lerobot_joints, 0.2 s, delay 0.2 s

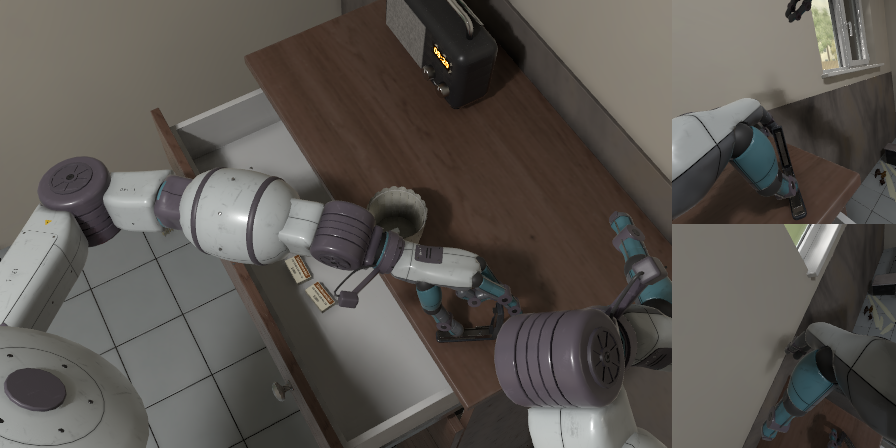R joints 87 103 0 123 -105 104 -26, 507 -591 1328, 92 -2 -40, -21 -88 -43, 119, tips 21 -14 152, 30 130 154, 6 130 155. L joints 115 7 -80 102 72 -28 29, 559 -426 957, -19 -60 -78, -30 79 -53, 50, tips 18 -12 153, 22 -111 155, 8 -54 93. Torso joints 271. Camera 44 -377 2102, 47 16 -87, 29 -96 -3
{"right_j1.pos": 87.4, "right_j2.pos": 102.6, "right_j3.pos": 0.4, "right_j4.pos": 122.5, "right_j5.pos": -105.3, "right_j6.pos": 104.4, "right_j7.pos": -26.3, "right_grip.pos": 100, "right_thumb_x.pos": 21.3, "right_thumb_y.pos": -13.6, "right_thumb_z.pos": 151.9, "right_index_x.pos": 30.0, "right_index_y.pos": 129.6, "right_index_z.pos": 153.6, "right_middle_x.pos": 5.7, "right_middle_y.pos": 130.2, "right_middle_z.pos": 154.5, "left_j1.pos": 115.0, "left_j2.pos": 7.3, "left_j3.pos": -80.4, "left_j4.pos": 101.5, "left_j5.pos": 72.2, "left_j6.pos": -27.8, "left_j7.pos": 28.9, "left_grip.pos": 42, "left_thumb_x.pos": 18.5, "left_thumb_y.pos": -12.1, "left_thumb_z.pos": 153.0, "left_index_x.pos": 21.8, "left_index_y.pos": -111.1, "left_index_z.pos": 154.6, "left_middle_x.pos": 8.4, "left_middle_y.pos": -54.3, "left_middle_z.pos": 92.7, "t1.pos": 271.2}

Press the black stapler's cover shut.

{"right_j1.pos": 87.2, "right_j2.pos": 102.7, "right_j3.pos": 0.7, "right_j4.pos": 122.6, "right_j5.pos": -105.2, "right_j6.pos": 104.4, "right_j7.pos": -26.2, "right_grip.pos": 100, "right_thumb_x.pos": 21.2, "right_thumb_y.pos": -13.5, "right_thumb_z.pos": 151.9, "right_index_x.pos": 30.0, "right_index_y.pos": 129.5, "right_index_z.pos": 153.6, "right_middle_x.pos": 5.7, "right_middle_y.pos": 130.2, "right_middle_z.pos": 154.5, "left_j1.pos": 117.0, "left_j2.pos": 6.9, "left_j3.pos": -79.9, "left_j4.pos": 102.4, "left_j5.pos": 69.9, "left_j6.pos": -31.8, "left_j7.pos": 33.3, "left_grip.pos": 52, "left_thumb_x.pos": 10.7, "left_thumb_y.pos": -0.2, "left_thumb_z.pos": 151.8, "left_index_x.pos": 21.1, "left_index_y.pos": -111.2, "left_index_z.pos": 154.6, "left_middle_x.pos": 8.4, "left_middle_y.pos": -54.2, "left_middle_z.pos": 92.6, "t1.pos": 271.4}
